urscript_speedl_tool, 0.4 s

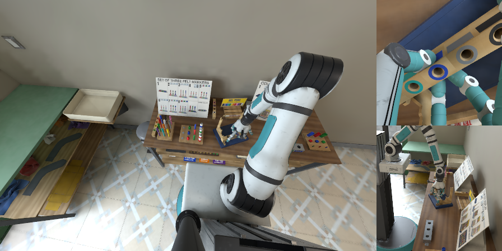R 355 825 424, 0 100 -4, -30 4 95, 21, tips 0 -20 146, 89 -29 145, 11 14 146, -11 14 146, -98 -31 142. Base. Camera 902, 0 86 51, 100 0 0

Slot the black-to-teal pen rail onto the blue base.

speedl(in_tool([-0.001, 0.000, 0.022, 0.00, 0.00, 0.00]), a=5)
rq_move(246)
set_thumb([0.000, 0.000, 0.000])
set_index([0.000, 0.000, 0.000])
set_middle([0.000, 0.000, 0.000])
set_ring([0.000, 0.000, 0.000])
set_little([0.000, 0.000, 0.000])
set_base([0.000, 0.000, 0.000])
